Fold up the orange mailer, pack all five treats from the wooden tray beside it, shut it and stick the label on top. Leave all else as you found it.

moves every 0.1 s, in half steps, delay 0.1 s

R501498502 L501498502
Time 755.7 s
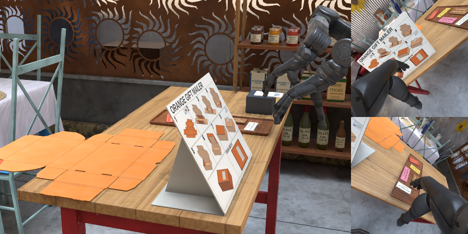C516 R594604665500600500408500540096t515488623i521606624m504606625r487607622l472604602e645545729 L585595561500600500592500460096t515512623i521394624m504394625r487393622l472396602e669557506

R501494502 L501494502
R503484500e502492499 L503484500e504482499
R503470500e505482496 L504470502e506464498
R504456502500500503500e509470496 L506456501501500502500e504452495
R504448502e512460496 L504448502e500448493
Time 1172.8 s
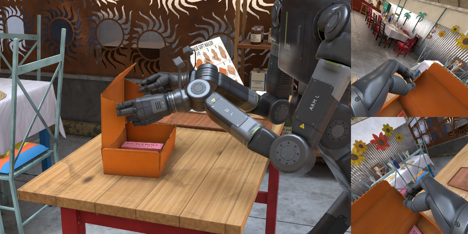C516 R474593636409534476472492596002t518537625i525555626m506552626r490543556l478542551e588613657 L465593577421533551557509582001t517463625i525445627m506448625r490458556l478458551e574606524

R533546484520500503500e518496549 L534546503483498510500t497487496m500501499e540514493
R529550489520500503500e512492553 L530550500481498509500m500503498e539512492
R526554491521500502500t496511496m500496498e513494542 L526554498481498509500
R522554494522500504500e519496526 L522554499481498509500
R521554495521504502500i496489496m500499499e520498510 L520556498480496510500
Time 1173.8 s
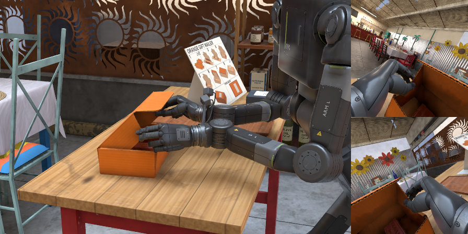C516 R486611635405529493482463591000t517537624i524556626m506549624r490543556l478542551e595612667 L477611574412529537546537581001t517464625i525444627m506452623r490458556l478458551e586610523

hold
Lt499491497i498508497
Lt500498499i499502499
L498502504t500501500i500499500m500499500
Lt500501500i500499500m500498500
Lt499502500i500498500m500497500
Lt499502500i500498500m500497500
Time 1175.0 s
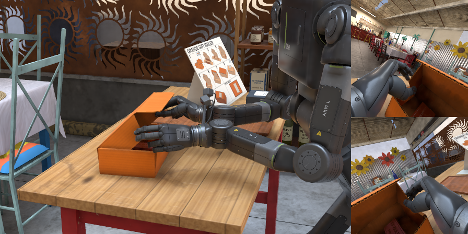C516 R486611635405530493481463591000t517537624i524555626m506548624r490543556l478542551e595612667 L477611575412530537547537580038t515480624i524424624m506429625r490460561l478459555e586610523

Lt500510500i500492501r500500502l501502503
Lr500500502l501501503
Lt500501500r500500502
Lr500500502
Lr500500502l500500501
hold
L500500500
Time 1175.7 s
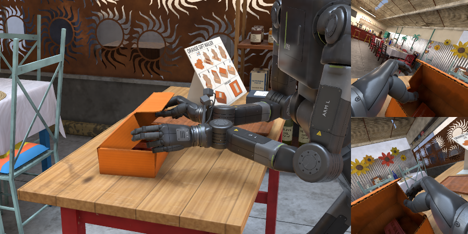C516 R486611635405530493481463591000t517537624i524555626m506548624r490543556l478542551e595612667 L477611575412530537547537580058t515490624i524416625m506417626r490460566l479461560e586610523

L506498495
Rt495511496 L525490480
L538482460
L534476438
L519472424
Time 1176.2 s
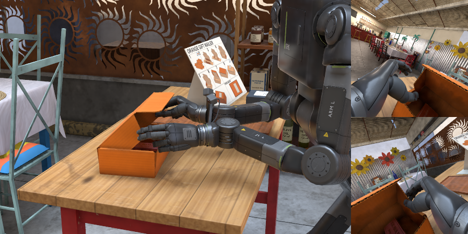C516 R486611635405530493481463591000t516536624i524555626m506548624r490543556l478542551e595612667 L483608568412531537547537580058t515490624i524416625m506417626r490460566l479461560e592609516

L503468419499502498500e515474425
L497468428494506495500e504468423
L494466448489510488500e491464427
L493468470484514482500
L493464490481518477500
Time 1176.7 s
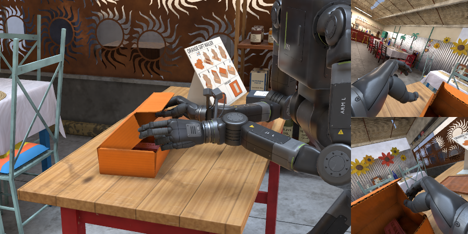C516 R486611635405530493481463591000t516537624i524555626m506548624r490543556l478542551e595612667 L484601553417539540554538575058t515490624i524416625m506417626r490460566l479461560e593602499

L494466502478522474500
L493466507477524472500
L493466507478524474500
L495466506478522474500
L496466508477522472500
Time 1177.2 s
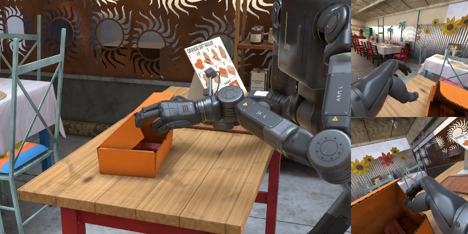C516 R486611635405530493481463591000t516536624i524555626m506548624r490543556l478542551e595612667 L483593554436563544575536556058t515490624i524416625m506417626r490460566l479461560e581590487

Rt494511496m500499500 L494466509477524472500
L492468513477524472500e436438477
L494472519477522472500e433444489
L494474529477522472500
L495478541479524471500
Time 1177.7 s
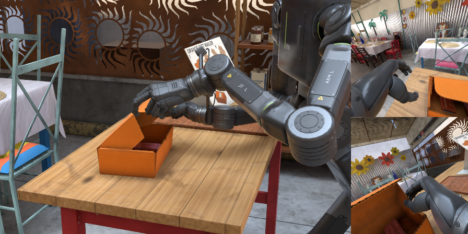C516 R486611635405530493482463591000t516537624i524555626m506548624r490543556l478542551e595612667 L483587558462584539591526533058t515490624i524416625m506417626r490460566l479461560e565576483

L495482551480524473500
L496486562478522474500
L496488570477522472500
L497490574477522472500
L496492577477522472500
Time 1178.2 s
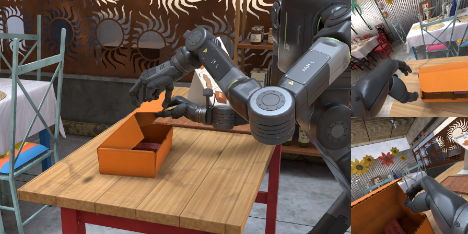C516 R486611635405530493481463591000t516536624i524555626m506548624r490543556l478542551e595612667 L484584572490596527599507511058t515490624i524416625m506417626r490460566l479461560e546569496

L496494577478522474500
L496494577480522475500e436458581
L492500575480522475500
L490504574481520477500
L484512573482518479500
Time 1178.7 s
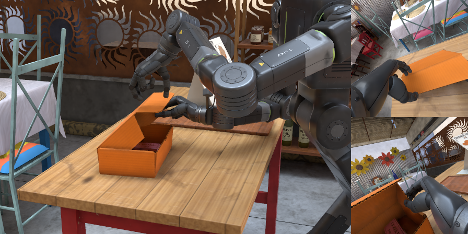C516 R486611635405530493481463591000t516536624i524555626m506548624r490543556l478542551e595612667 L484584590515598509599486493058t515490624i524416625m506417626r490460566l479461560e531560516

L480518571484516482500
L476526569485514483500
L478526558489512488500
L486516535
L494504512499502498500
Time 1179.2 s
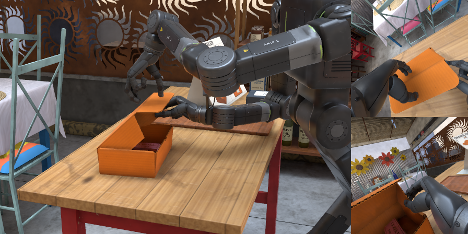C516 R486611635405530492481463591000t516536625i524555626m506548624r490543556l478542551e595612667 L479589605528596496595472485058t515490624i524416625m506417626r490460566l479461560e526555536

hold
hold
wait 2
L499500498
L497502500
hold
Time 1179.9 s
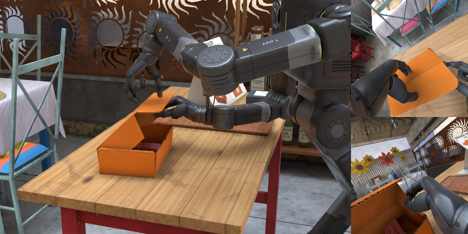C516 R486611635405530492481463591000t516536625i524555626m506548624r490543556l478542551e595612667 L479589605528596496595472485058t515490624i524416625m506417626r490460566l479461560e526555536

hold
hold
Rt497507498i499493498 L501504494499502496500
R500502497t499502500i500498500 L501510492500504493500
Rt500499500i500501500m500501500 L501512492499504491500
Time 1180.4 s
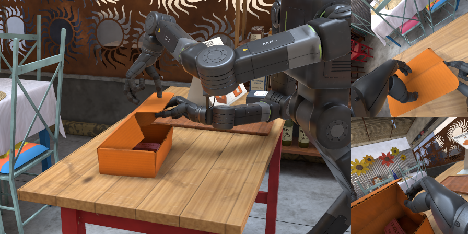C516 R486611635405530493481463591001t516536625i524555627m506548624r490543556l478542551e595612667 L479590605530595495594470484058t515490624i524416625m506417626r490460566l479461560e526556536

R506500498t500499500i499501500m500502500 L501512492499504491500
R526494506t499498499i499502499m500503500
R547484518t499498499i500502499m500503500 L502502496
R555474542t499494499i500507499m500510500r500499502l500499501
R549470564t499489499i500512500m500516501r500498506l500500503
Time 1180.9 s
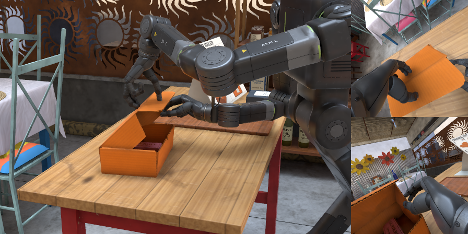C516 R493609639405531492480463591010t516531624i524559626m506553624r490543556l478542551e601611672 L479592604534594494592466482059t515490624i524416625m506416626r490460566l479461560e526556536

R535470579502498499500t499484500i500515500m500520501r500499504l500499503
R522472578505496496500t499484500i500516500m500520501r500497504l501498506e527462584
R505476565510490493500t500484500i500516499m500519500r500499505
R492482547516486488500t500484500i500517500m500518500l500500503
R481486531521482485500t500488500i500513500m500513500r500501503l500500502 Lm500501499
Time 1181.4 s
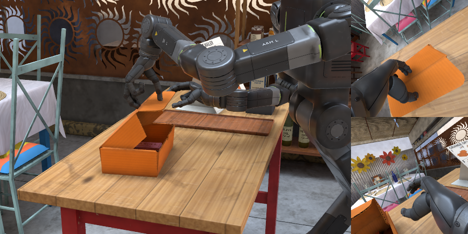C516 R498603656407536488473459587062t515507624i524584625m507584625r490540564l479540558e607602691 L479592604534594494592466483059t515490624i524416625m506416626r490460566l479461560e526556536

R473490520525478480500t500494500
R469492515526476478500t500499500m500503500r500500501 Lm500501500
R468492514526474478500 Lm500501500
R468490514526474481500e455444570
R466490515527476480500
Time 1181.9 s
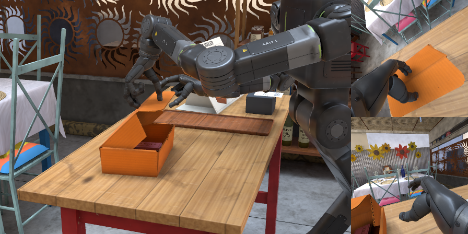C516 R491602660419554480449449569075t515502624i524591626m507592625r490540566l478539559e599591707 L479592604534594494592466483058t515490624i524416625m506417625r490460566l479461560e526556536

R467492516526476478500
R468492514526476478500
R468490514526474478500 Lm500500501
R468490514526474478500
R467492512526476478500
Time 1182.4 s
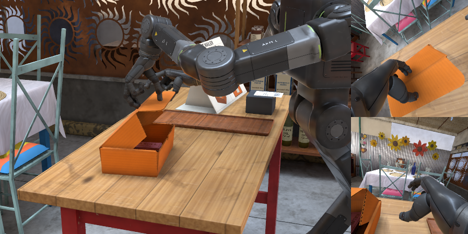C516 R483601664435573479427447544075t515502624i524591626m507592625r490540566l478539559e586575721 L479592604534594494592466483058t515490624i524416625m506417625r490460566l479461560e526556536

R467492512526476481500
R466492507526474481500
R466494505523472481500
R466494497521472482500 Lm500499500
R465496493520470483500
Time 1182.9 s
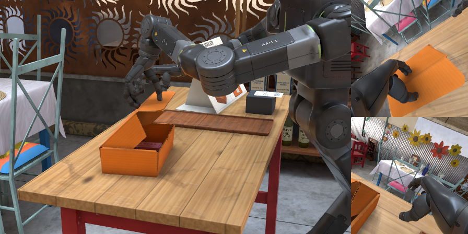C516 R474601666453586483412455515075t515502624i524591626m507592625r490540566l478539559e576562725 L479592604534594494592466483058t515490624i524416625m506417626r490460566l479461560e526556536

R465498486519468486500
R461498481518466487500
R460500472516464488500
R461500467513464488500
R461502464513464488500
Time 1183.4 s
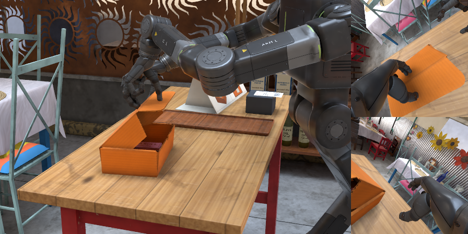C516 R465602661468594485408466482075t515502624i524591626m507592625r490540566l478539559e564559723 L479592604534594494592466483059t515490624i524416625m506416625r490460566l479461560e526556536

R460502462513462488500
R460504462513462491500
R459504461513462491500
R461504459512462489500 Lm500501499
R461502459512460489500
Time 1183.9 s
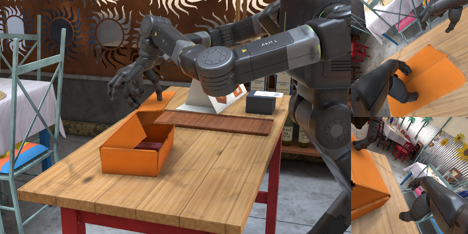C516 R455604652482598487416478451075t515502624i524591626m507592625r490540566l478539559e548559715 L479592604534594494592466483059t515490624i524416625m506416625r490460566l479461560e526556536

R462504458513462491500
R463506453513462491500 Lm500500501
R469512444511462492500
R472516434510460493500
R478522425509460496500 Lm500499500
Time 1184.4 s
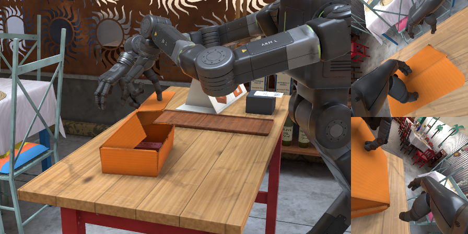C516 R446607640494600492436491424075t515502624i524591626m507592625r490540566l478539559e532560698 L479592604534594494592466483058t515490624i524416625m506417625r490460566l479461560e526556536

R482526417509460496500
R487532408509460496500
R491534403508462497500
R495540408506464498500
R500542418506468498500
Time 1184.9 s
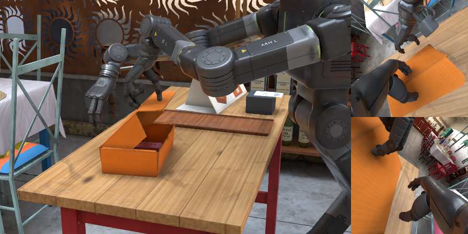C516 R442616619500600498464498407075t515502624i524591626m507592625r490540566l478539559e519562673 L479592604534594494592466483059t515490624i524416625m506416625r490460566l479461560e526556536

R509550441504478499500
R519552464503488500500
R518538487
R509514496
Lm500501500
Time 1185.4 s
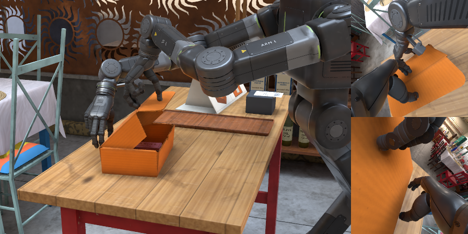C516 R445626610501600500475500403075t515502624i524591626m507592625r490540566l478539559e518564662 L479592604534594494592466483059t515490624i524416625m506416625r490460566l479461560e526556536

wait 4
L506498498
hold
hold
hold
R515496497e501500514 L506496498501500504500
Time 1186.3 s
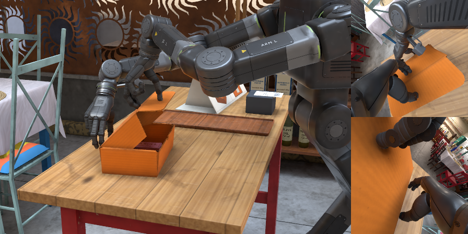C516 R445626610501600500474500403075t515502624i524591626m507592625r490540566l478539559e518564662 L480592604534594494592466483059t515490624i524416625m506416625r490460566l479461560e526556536

R524498495 L508496497501500509500
R522498496 L509502496504500519500m500502500
L512512496506500528500m500501500
L512518496506500535500m500499500
L511520495507500537500m500499500
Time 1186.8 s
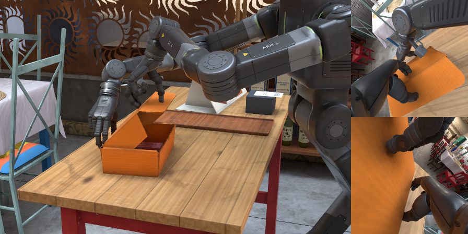C516 R447626610500600500474500403075t514502624i523592625m507592625r490540566l478539559e519565666 L481594604519598496596480482058t515490624i524416625m506417625r490460566l479461560e528561530

L508524497507500537500e517528463
Rt501500500 L502528499506500535500
L497532500506500528500
L494532499505500521500t500496500
Ri501500500 L502532499504500519500
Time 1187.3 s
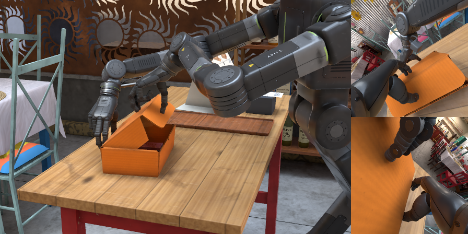C516 R448626610501600500474500403075t514502624i523592625m507592625r490540566l478539559e519565666 L480600604493600502598508482062t515494624i524416625m506416625r490460566l479461560e532567523

Rt502499500 L512534496504500522500t501493500
L516536495505500524500t501492500
Ri501501500 L516536495506500525500t501492500
L514536495504498526500t501491500
L514536495504498526500
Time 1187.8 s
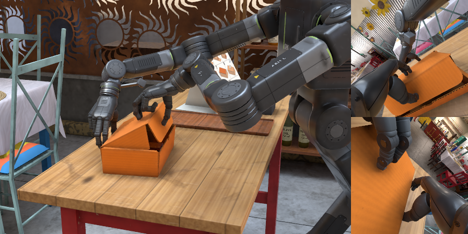C516 R448626610501600500474500403075t515502624i524592626m507592625r490540566l478539559e519565666 L483608603475597505595526482061t515493624i524416625m506416625r490460566l479461560e538576519

L512538496504500526500t501491500e528530487
L509536496505500524500
Rt502500500 L503524498503500518500t501491500
R503498498 L500512497m500501500
Ri501500499 Li500501500
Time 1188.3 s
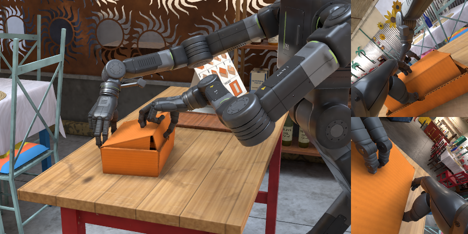C516 R448626610501600500474500403075t515502624i524592626m507592625r490540566l478539559e519565666 L485615603458590508589543483060t515491624i524416625m506416625r490460566l479461560e543581517

Lt501491500
Lm500502500
Rt503500501i501501500 L499500498499500491500t501498501i499494500m500495500
L500496497496498478500t501499501i499493500m500494500
L503492498495498469500t501500501i499493500m500494500
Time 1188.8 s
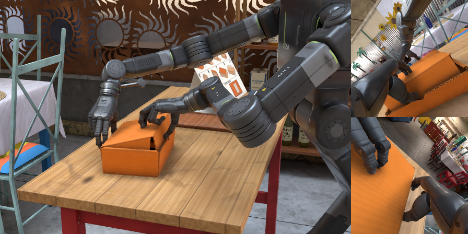C516 R447626610501600500474500403075t515501625i524591625m507592625r490540566l478539559e519565666 L485615603461592508590540483062t515490625i523413625m506413625r490460566l479461560e542580517

Ri501501500 L506490498493500466500t501501500i500498500
L510492497493502466500t500503499i501501500e475472510
Rt500501500i499498501m500498500 L513494498494500468500t499505499m500501500e478476511
Rt499506500i499496501m500496500r500500498l501500499 L519502496496500474500i501503500m500504501e488486507
Rt499511501i499493501m500494500r500500497l501500497 L526506496496500481500i500503500m500505501
